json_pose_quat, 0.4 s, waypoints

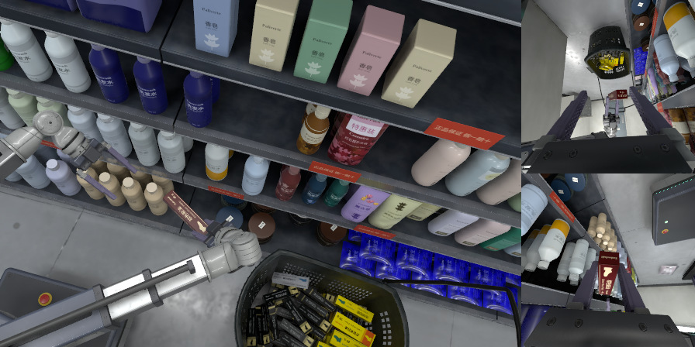R 474 -485 810, 29 55 -79, -88 47 1, 35. L 530 -241 845, -20 -74 -64, 97 -26 0, 80. Camera 173 -609 1932, 41 1 -91, 24 -96 10
{"right": {"position": [0.474, -0.485, 0.810], "rotation": [0.280, -0.486, 0.810, 0.171], "gripper": 0.035}, "left": {"position": [0.530, -0.241, 0.845], "rotation": [0.259, 0.717, 0.552, -0.337], "gripper": 0.080}}

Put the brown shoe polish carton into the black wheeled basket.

{"right": {"position": [0.472, -0.583, 0.795], "rotation": [0.268, -0.266, 0.923, 0.079], "gripper": 0.033}, "left": {"position": [0.531, -0.235, 0.845], "rotation": [0.259, 0.718, 0.552, -0.336]}}
